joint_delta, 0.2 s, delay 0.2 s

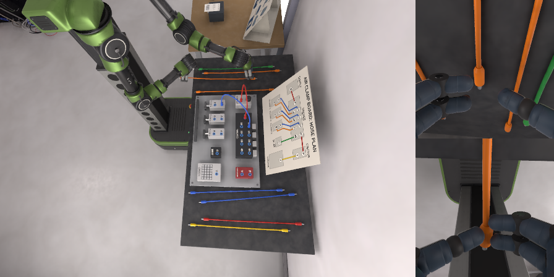R joints -44 -13 107 40 -85 133, 214 33 844, -33 -9 -94, 14 -99 5, 4, tips 0 -9 127, 12 12 131, -12 12 132. L joints -25 29 58 -41 -84 -60, 666 37 859, 34 -9 -94, 11 99 -5, 24, tips 0 22 129, 12 -20 130, -12 -20 130. Torso joints 700. Base. Camera 553 -808 2014, -12 33 -94, 99 5 -11

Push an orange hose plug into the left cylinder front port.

R489490508502507508496t500507496i500493496m500490494 L492505492501498507501t500500500i500500500m500500500 B500500500
